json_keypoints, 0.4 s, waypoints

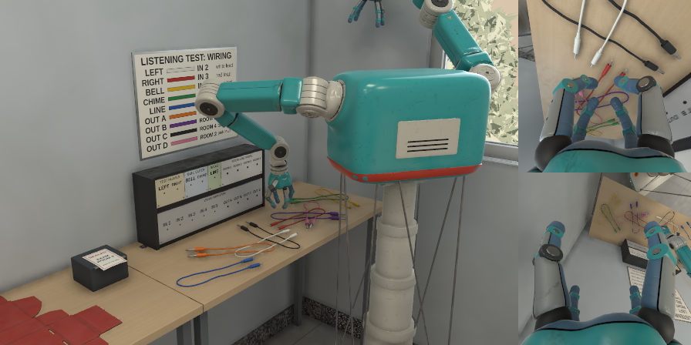R 480 -90 1488, 14 10 -98, -17 98 7, 126, tips 0 -73 123, 72 0 123, 0 72 123, -72 0 123. L 282 299 870, 15 -10 -98, -19 97 -13, 35, tips 0 27 123, 22 0 123, 0 -22 123, -22 0 123. Base. Camera -1316 776 1485, 93 -23 -29, -24 -97 -1
{"right": {"points": [462.6, -101.3, 1605.8, 492.1, -161.4, 1482.4, 467.8, -17.8, 1493.0], "thumb": [0.0, -72.6, 123.2], "index": [72.4, 0.0, 123.3], "middle": [0.0, 72.4, 123.3], "ring": [-72.4, 0.0, 123.3]}, "left": {"points": [264.5, 311.5, 988.0, 277.1, 326.1, 866.4, 287.7, 272.6, 873.5], "thumb": [0.0, 26.6, 122.9], "index": [21.7, 0.0, 122.6], "middle": [0.0, -21.7, 122.6], "ring": [-21.7, 0.0, 122.6]}, "base": [0.0, 0.0, 0.000]}

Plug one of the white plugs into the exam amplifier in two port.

{"right": {"points": [463.3, -101.7, 1605.5, 492.6, -161.8, 1482.0, 468.5, -18.1, 1492.7], "middle": [0.0, 72.3, 123.3]}, "left": {"points": [249.9, 320.4, 965.9, 267.3, 326.1, 844.6, 253.7, 278.0, 850.9], "thumb": [0.0, 23.4, 122.7], "index": [22.6, 0.0, 123.0], "middle": [0.0, -22.6, 123.0], "ring": [-22.6, 0.0, 123.0]}, "base": [-0.2, 0.0, 0.000]}
